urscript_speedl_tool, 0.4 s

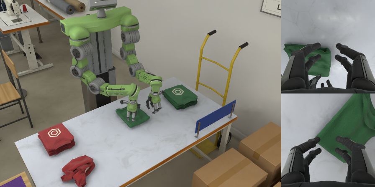R -68 1249 1516, -7 99 12, 21 -11 97, 40, tips 19 -28 147, 18 28 147, -18 28 147, -18 -28 147. L 85 1236 1589, -6 99 9, 58 11 -81, 40, tips 18 28 147, 18 -28 147, -18 -28 146, -18 28 146. Base. Camera 1322, 0 57 82, 100 1 0

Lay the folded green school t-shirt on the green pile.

speedl(in_tool([-0.009, -0.022, 0.013, -0.04, 0.03, -0.66]), a=5) # right
rq_move(174) # right
set_thumb([0.000, 0.000, 0.000]) # right
set_index([0.000, 0.000, 0.000]) # right
set_middle([0.000, 0.000, 0.000]) # right
set_ring([0.000, 0.000, 0.000]) # right
speedl(in_tool([-0.045, 0.000, 0.029, 0.06, -0.01, 0.01]), a=5) # left
rq_move(175) # left
set_thumb([0.000, 0.000, 0.000]) # left
set_index([0.000, 0.000, 0.000]) # left
set_middle([0.000, 0.000, 0.000]) # left
set_ring([0.000, 0.000, 0.000]) # left
set_base([0.000, 0.000, 0.000])
